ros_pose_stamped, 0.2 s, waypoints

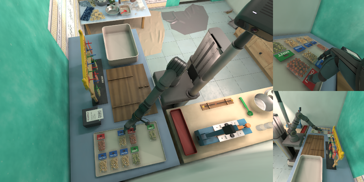R 471 329 48, 10 40 -91, 99 9 14, 38, tips 13 5 104, 13 74 106, 5 37 63. Base. Camera 489 485 1001, -13 -42 -90, -97 23 3
pose: {position: {x: 0.4714, y: 0.3286, z: 0.0480}, orientation: {x: -0.649, y: -0.731, z: -0.184, w: 0.098}}
gripper: {position: 0.0380}
thumb: {thumb_x: 0.0130, thumb_y: 0.0048, thumb_z: 0.1043}
index: {index_x: 0.0129, index_y: 0.0737, index_z: 0.1057}
middle: {middle_x: 0.0052, middle_y: 0.0370, middle_z: 0.0628}
base: {forward: 0.0000, left: 0.0000, turn_left: 0.000}

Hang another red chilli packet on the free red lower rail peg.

pose: {position: {x: 0.4602, y: 0.3698, z: 0.0441}, orientation: {x: -0.685, y: -0.682, z: -0.196, w: 0.164}}
gripper: {position: 0.0379}
thumb: {thumb_x: 0.0129, thumb_y: 0.0057, thumb_z: 0.1043}
index: {index_x: 0.0130, index_y: 0.0736, index_z: 0.1057}
middle: {middle_x: 0.0053, middle_y: 0.0370, middle_z: 0.0629}
